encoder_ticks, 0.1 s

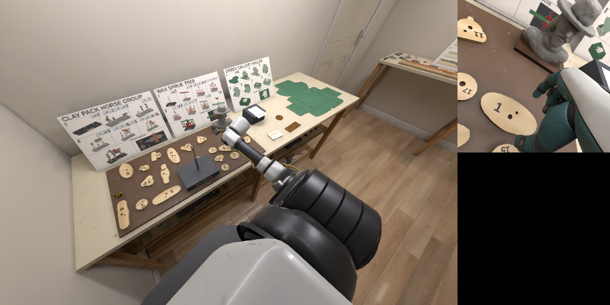R joints 6 37 92 15 -67 36, 465 -496 67, -1 0 -100, 85 -53 0, 42, tips 15 8 125, 15 86 125, 6 44 74, -10 40 67, -21 39 59. Torso joints 446. Base. Head -45 50. Camera 45 -60 694, 45 -45 -77, -71 -71 0
2117,2464,3091,2222,1287,2460,42,15,8,125,15,86,125,6,44,74,-10,40,67,-21,39,59,446,0,0,2048,1535,2616

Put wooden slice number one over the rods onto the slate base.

2121,2453,3082,2212,1292,2455,42,15,7,125,15,86,125,6,44,74,-10,40,67,-21,39,60,446,0,0,2048,1536,2616
